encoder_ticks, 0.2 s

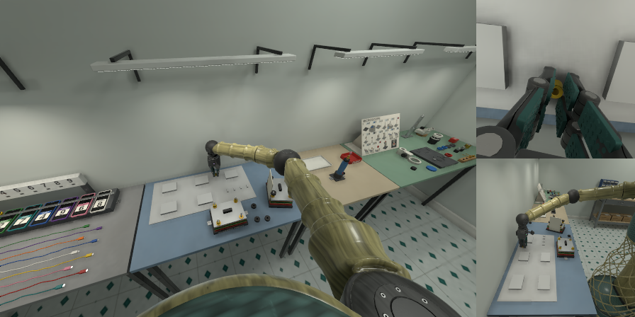R joints 75 23 88 59 79 74 -130, 948 -136 34, 5 -1 -100, 20 98 0, 13. Torso joints 721. Base. Camera 131 -28 830, 73 -25 -64, -32 -95 0
2898,2305,3047,2720,2951,2891,571,13,721,0,0,2048

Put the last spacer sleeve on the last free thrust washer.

2898,2305,3047,2720,2951,2891,571,0,721,0,0,2048
